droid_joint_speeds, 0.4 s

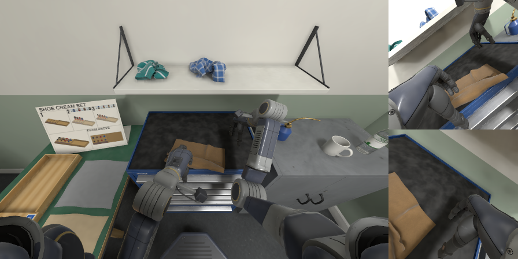R joints -6 42 20 91 7 -105 -13, 548 -195 1061, -16 19 -97, 98 16 -13, 63, tips 15 -18 121, 21 60 125, 4 60 125, -14 107 122, -28 103 103. L joints 34 -13 -72 136 -26 -71 13, 378 23 1080, 36 -16 -92, -90 19 -39, 53, tips 14 19 121, 21 -49 123, 4 -50 122, -13 -105 121, -28 -103 103. Torso joints 686. Base. Head 0 46. Camera 114 0 1549, 70 0 -72, 0 -100 0

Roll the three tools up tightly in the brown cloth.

[0.16, 0.20, -0.06, -0.35, -0.02, 0.05, -0.23, 0.34, 0.000, 0.000, 0.000, 0.000, 0.000, 0.000, 0.000, 0.000, 0.000, 0.000, 0.000, 0.000, 0.000, 0.000, 0.000, -0.57, -0.62, 0.34, 0.01, -0.71, 0.64, 0.06, 0.44, 0.000, 0.000, 0.000, 0.000, 0.000, 0.000, 0.000, 0.000, 0.000, 0.000, 0.000, 0.000, 0.000, 0.000, 0.000, 0.000, 0.000, 0.000, 0.000, 0.00, 0.00]
